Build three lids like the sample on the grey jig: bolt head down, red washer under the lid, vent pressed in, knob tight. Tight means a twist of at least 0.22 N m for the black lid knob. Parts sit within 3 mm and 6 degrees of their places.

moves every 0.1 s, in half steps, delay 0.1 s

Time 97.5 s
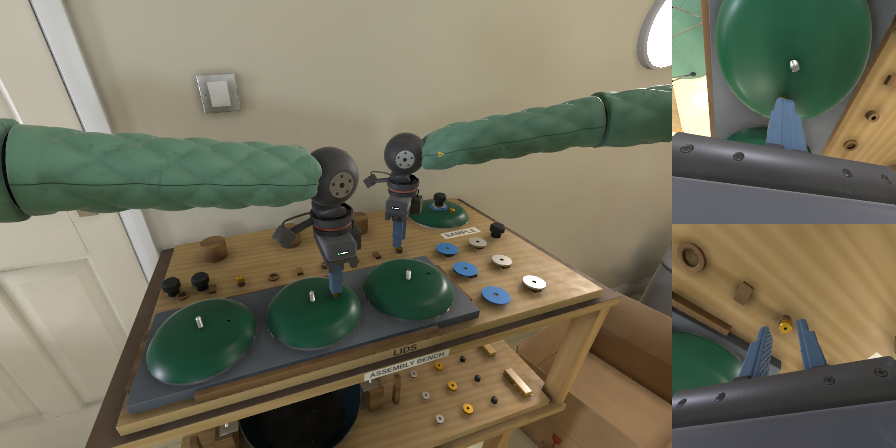C528 R533604415500600500541500591030e654527380 L495597364500600501472499596000e391516298

R503508499
R506516499
R506516499
R504512498
R503506499
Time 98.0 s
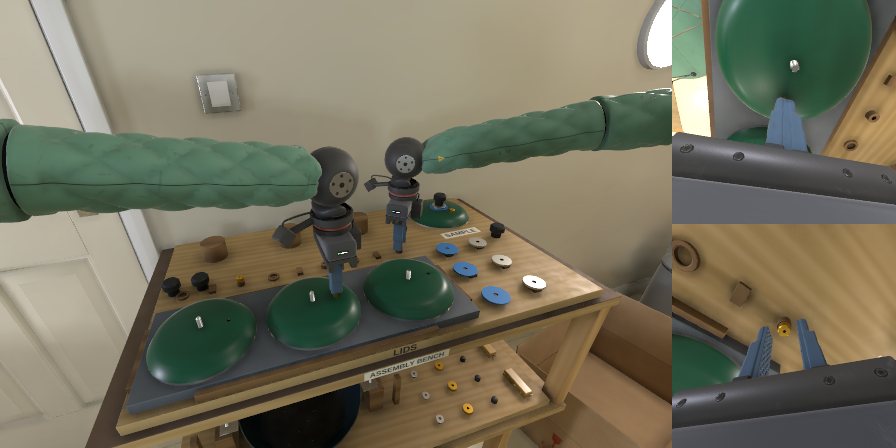C528 R534607415500600500540500591030e654529380 L495597364500600500472500596000e391516298

hold
hold
R501500498500500500478
hold
hold
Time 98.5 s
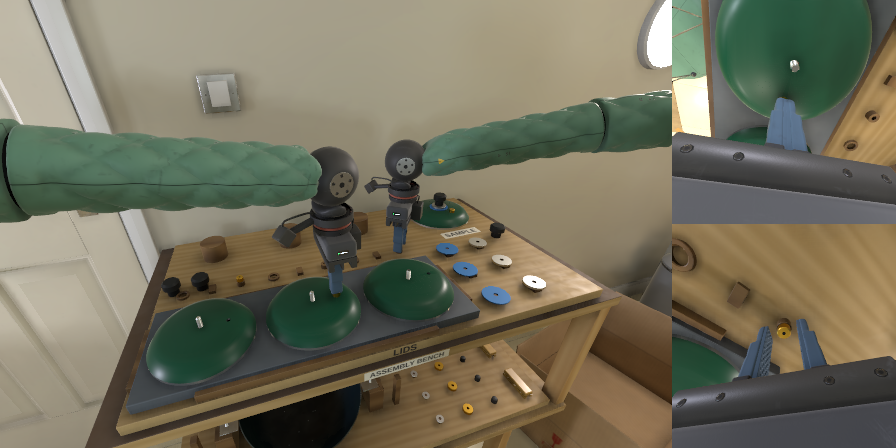C528 R534608415500600500540500591030e654529380 L495597364500600501472500596000e391516298

hold
R503498499
hold
R503494499 L504524498
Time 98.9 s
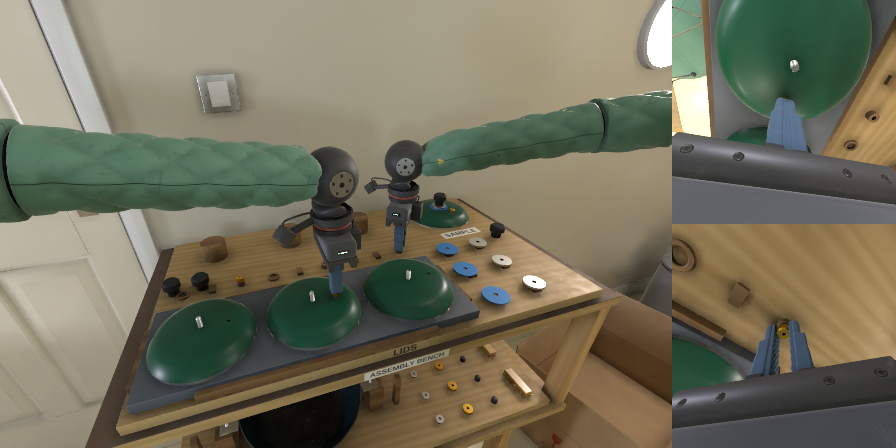C528 R534608415500600500540500591014e654529380 L495597364500600500472500596000e391516298

R502480497500496500500 L504508498
R504462491500492500500 L500488500500498500500
R508448471500484500500 L483464508500496500500
R512442447500476500500 L463446516500494500530
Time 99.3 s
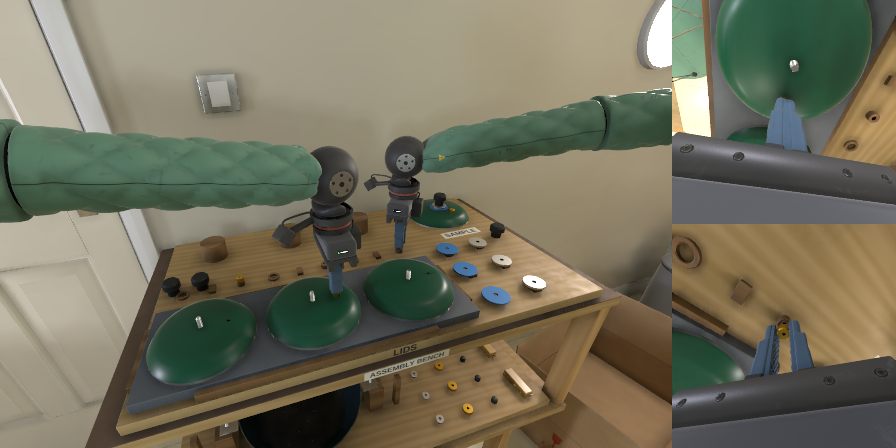C528 R534604414500600500537500593014e656527379 L494596364500600500472500596000e390516297

R516448424500470500500e513482492 L436456526500494500500e475504466
R519458409500468500500e517484490 L416478535500492500500e472516466
R519468404500466500500e518490491 L404498541502492501500e470528470
R521476405497466501500e515498493 L407510543502492501500e474532478
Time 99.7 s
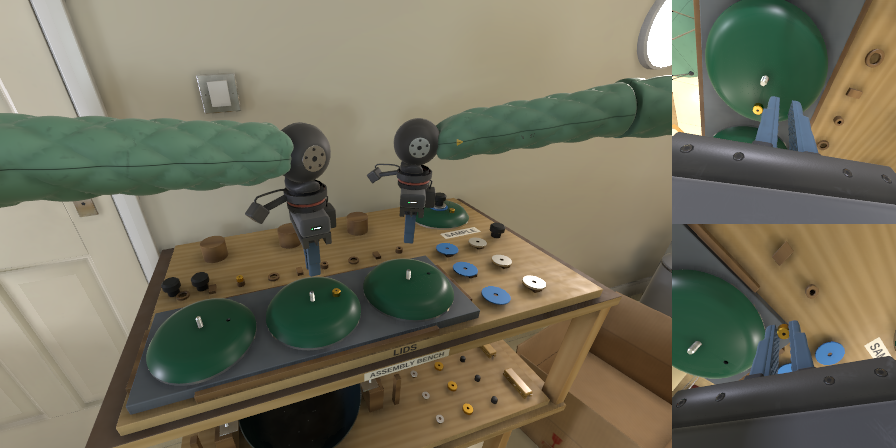C528 R537593398500600501516499599014e662522375 L479589370500600500467500594030e384517288

R520486410497470501500e511502495 L409518544500492500500e478534483
R519494419498472499500e506504499 L407520543500492500500e480534486
R513506439500478500500e497508505 L409524542501492503500
R508514460500484500500 L407530541501492503500
